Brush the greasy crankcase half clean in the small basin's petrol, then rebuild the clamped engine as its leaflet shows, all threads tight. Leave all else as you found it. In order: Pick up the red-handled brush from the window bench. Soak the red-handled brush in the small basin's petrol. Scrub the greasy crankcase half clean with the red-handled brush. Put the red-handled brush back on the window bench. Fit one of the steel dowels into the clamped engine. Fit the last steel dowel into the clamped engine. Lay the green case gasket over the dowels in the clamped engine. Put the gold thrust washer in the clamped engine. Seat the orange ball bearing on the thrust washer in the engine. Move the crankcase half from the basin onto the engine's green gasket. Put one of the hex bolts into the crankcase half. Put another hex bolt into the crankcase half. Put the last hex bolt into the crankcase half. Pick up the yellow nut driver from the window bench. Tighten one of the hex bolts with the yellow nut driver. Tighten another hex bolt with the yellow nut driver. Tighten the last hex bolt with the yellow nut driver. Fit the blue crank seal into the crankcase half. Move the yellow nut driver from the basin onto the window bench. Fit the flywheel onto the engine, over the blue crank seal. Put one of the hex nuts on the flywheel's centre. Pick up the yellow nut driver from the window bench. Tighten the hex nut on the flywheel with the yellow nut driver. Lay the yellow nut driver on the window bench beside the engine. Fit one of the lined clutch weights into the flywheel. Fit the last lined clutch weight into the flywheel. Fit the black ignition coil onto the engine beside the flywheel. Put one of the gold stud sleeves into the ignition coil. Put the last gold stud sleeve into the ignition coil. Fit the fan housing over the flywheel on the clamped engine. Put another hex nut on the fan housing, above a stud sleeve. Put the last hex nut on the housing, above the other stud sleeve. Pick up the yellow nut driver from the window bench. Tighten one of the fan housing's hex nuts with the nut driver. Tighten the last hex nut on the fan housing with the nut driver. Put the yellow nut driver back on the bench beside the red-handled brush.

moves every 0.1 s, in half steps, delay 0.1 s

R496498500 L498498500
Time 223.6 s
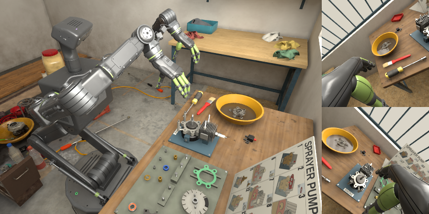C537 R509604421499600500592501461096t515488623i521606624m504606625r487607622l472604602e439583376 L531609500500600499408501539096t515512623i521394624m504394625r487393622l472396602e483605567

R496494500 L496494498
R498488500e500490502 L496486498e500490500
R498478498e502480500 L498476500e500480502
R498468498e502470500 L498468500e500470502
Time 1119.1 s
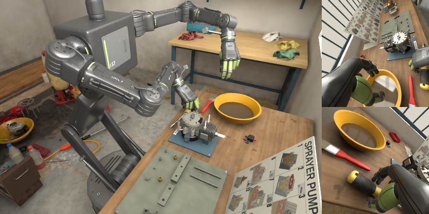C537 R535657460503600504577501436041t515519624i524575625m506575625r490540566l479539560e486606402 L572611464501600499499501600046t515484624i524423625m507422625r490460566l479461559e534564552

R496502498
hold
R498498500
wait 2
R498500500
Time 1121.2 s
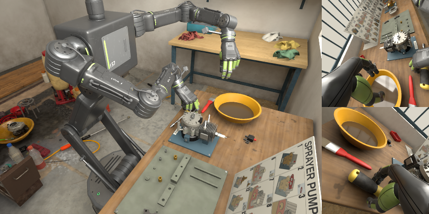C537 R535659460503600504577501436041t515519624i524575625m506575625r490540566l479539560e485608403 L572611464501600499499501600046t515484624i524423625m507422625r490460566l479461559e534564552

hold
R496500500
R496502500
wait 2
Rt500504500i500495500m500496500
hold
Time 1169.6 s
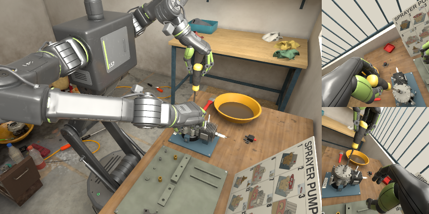C537 R521607372518594530583469546046t515516624i523577625m506577625r490540566l478539559e421551333 L531583414502600500405502530022t516471623i522435626m503433626r487440621l472439609e530521492

L497500506500600500500e538550582
L498500504500598500500
L498500504500594502500
L502500504500590502500
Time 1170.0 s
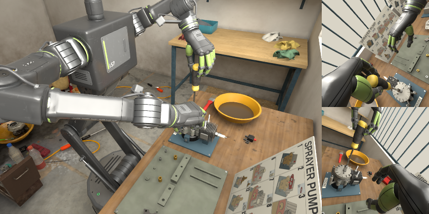C537 R520607372518594530583469546046t515516624i523577625m506577625r490540566l478539559e421552333 L531583414503600499451502587022t516471623i522435626m503433626r487440621l472439609e538531509

L502500504500590502500
L500500504500590502500e529590493
L502500504500592502500e527594473
L502498504500596500500
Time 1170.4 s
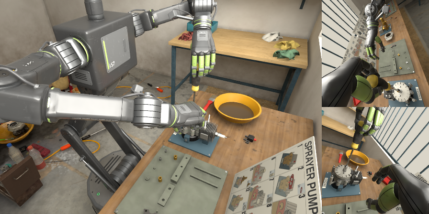C537 R520607372518594530583469546046t515516624i523577625m506577625r490540566l478539559e421552333 L531583415502600498518501598022t516471623i522435626m503433626r487440621l472439609e544547514

L500498502500600500500
L500498502500602500500m502515493
L500498502500604498500e489506408
L500498502502604498500
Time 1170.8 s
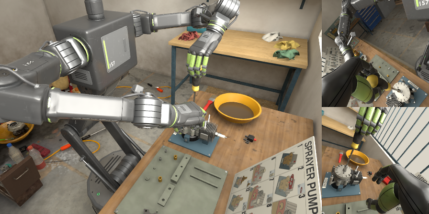C537 R521607372518594530583469546046t515516624i523577625m506577625r490540566l478539559e421551333 L532583415500600497581502559022t516472623i522435626m503433625r487440621l472439609e546559500

L500498504502600498500e474486401
L498498502500584498500e472470421
L500498502500564498500e474466441
L500496504502536498500t503466486i498523491m502514494
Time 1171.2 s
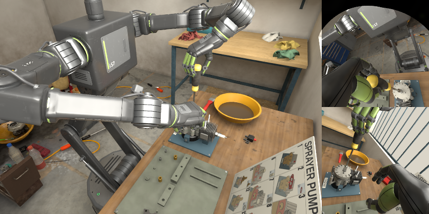C537 R521607372518594530583469546046t515516624i523577625m506577625r490540566l478539559e421551333 L531583415499600498600501494022t516472623i522435626m503433625r487440621l472439609e541555482

L500496504500512498500t503465485i498524490m502515494
L499498506t502471489i499520492m502513495
Lt501474491i499518493m502512495
hold
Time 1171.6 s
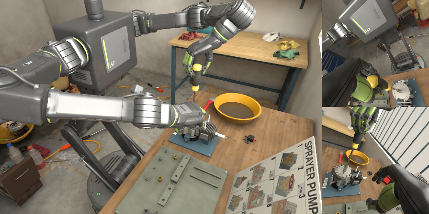C537 R521607372518594530583469546046t515516624i523577625m506577625r490540566l478539559e421551333 L532583415499600498599500484023t516472624i522436625m503433625r487440621l472439609e539553478

hold
hold
L498496502
hold
